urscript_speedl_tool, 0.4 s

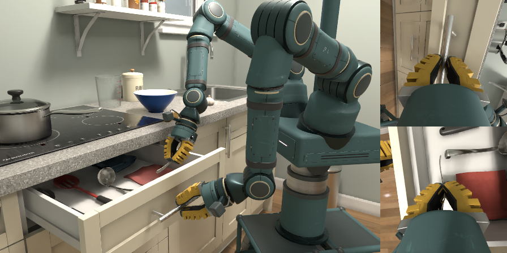R -47 322 862, -33 82 -47, -81 0 58, 0. L -13 380 685, -88 43 18, -38 -88 27, 8. Camera 420, 0 25 97, 100 0 0

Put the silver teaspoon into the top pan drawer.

speedl(in_tool([-0.069, -0.001, 0.099, 0.00, 0.00, 0.00]), a=5) # right
rq_move(255) # right
speedl(in_tool([0.000, 0.000, 0.000, 0.00, 0.00, 0.00]), a=5) # left
rq_move(248) # left
